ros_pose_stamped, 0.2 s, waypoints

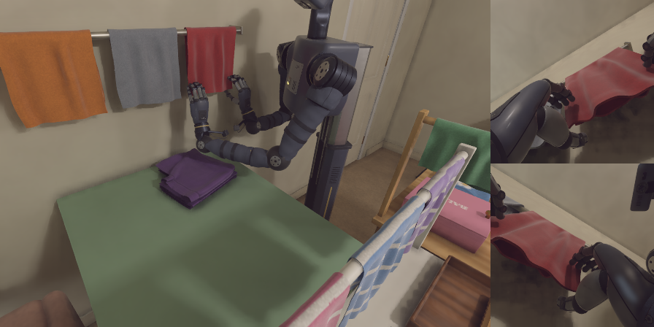R 360 -188 1127, 60 -68 42, -21 37 91, 61, tips 15 9 124, 21 85 125, 4 85 125, -12 85 121, -28 87 109. L 510 -86 1127, 30 -86 42, 21 -37 -91, 61, tips 15 -9 125, 21 -85 126, 4 -85 125, -12 -85 121, -27 -82 111. Base. Camera 501 995 1441, -16 -83 -53, -98 17 3
right_pose: {position: {x: 0.3600, y: -0.1881, z: 1.1272}, orientation: {x: 0.497, y: 0.212, z: 0.263, w: 0.799}}
right_gripper: {position: 0.0610}
right_thumb: {thumb_x: 0.0151, thumb_y: 0.0089, thumb_z: 0.1245}
right_index: {index_x: 0.0212, index_y: 0.0847, index_z: 0.1255}
right_middle: {middle_x: 0.0039, middle_y: 0.0851, middle_z: 0.1250}
right_ring: {ring_x: -0.0124, ring_y: 0.0855, ring_z: 0.1214}
right_little: {little_x: -0.0280, little_y: 0.0875, little_z: 0.1093}
left_pose: {position: {x: 0.5099, y: -0.0858, z: 1.1267}, orientation: {x: -0.070, y: 0.536, z: -0.823, w: 0.172}}
left_gripper: {position: 0.0614}
left_thumb: {thumb_x: 0.0151, thumb_y: -0.0086, thumb_z: 0.1248}
left_index: {index_x: 0.0209, index_y: -0.0851, index_z: 0.1256}
left_middle: {middle_x: 0.0040, middle_y: -0.0849, middle_z: 0.1252}
left_ring: {ring_x: -0.0123, ring_y: -0.0854, ring_z: 0.1214}
left_little: {little_x: -0.0265, little_y: -0.0823, little_z: 0.1110}
base: {forward: 0.0000, left: 0.0000, turn_left: 0.000}

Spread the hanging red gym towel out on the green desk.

right_pose: {position: {x: 0.3600, y: -0.1871, z: 1.1361}, orientation: {x: 0.498, y: 0.212, z: 0.263, w: 0.799}}
right_thumb: {thumb_x: 0.0145, thumb_y: 0.0092, thumb_z: 0.1243}
right_index: {index_x: 0.0211, index_y: 0.0853, index_z: 0.1254}
right_middle: {middle_x: 0.0039, middle_y: 0.0852, middle_z: 0.1250}
right_ring: {ring_x: -0.0124, ring_y: 0.0859, ring_z: 0.1214}
right_little: {little_x: -0.0279, little_y: 0.0873, little_z: 0.1093}
left_pose: {position: {x: 0.5100, y: -0.0848, z: 1.1356}, orientation: {x: -0.070, y: 0.536, z: -0.823, w: 0.173}}
left_gripper: {position: 0.0615}
left_thumb: {thumb_x: 0.0152, thumb_y: -0.0083, thumb_z: 0.1248}
left_index: {index_x: 0.0209, index_y: -0.0854, index_z: 0.1255}
left_middle: {middle_x: 0.0040, middle_y: -0.0855, middle_z: 0.1251}
left_ring: {ring_x: -0.0124, ring_y: -0.0861, ring_z: 0.1214}
left_little: {little_x: -0.0275, little_y: -0.0873, little_z: 0.1090}
base: {forward: 0.0002, left: 0.0000, turn_left: 0.000}
